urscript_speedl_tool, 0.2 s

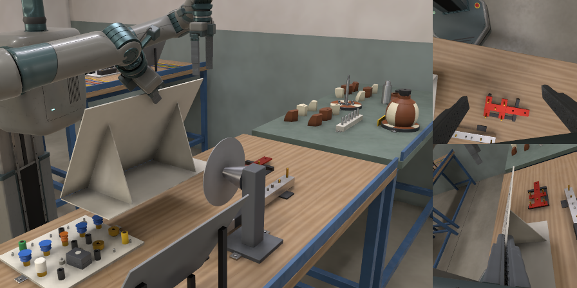R -164 272 1139, 14 62 77, 70 49 -52, 3. L -50 279 1598, 0 100 0, 31 0 95, 128. Base. Camera 648, 0 33 94, 100 1 0

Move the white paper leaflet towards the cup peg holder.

speedl(in_tool([-0.113, 0.087, -0.184, 0.00, 0.00, 0.00]), a=5) # right
rq_move(255) # right
speedl(in_tool([0.000, 0.000, 0.000, 0.00, 0.00, 0.00]), a=5) # left
rq_move(0) # left
set_base([0.000, 0.000, 0.00])
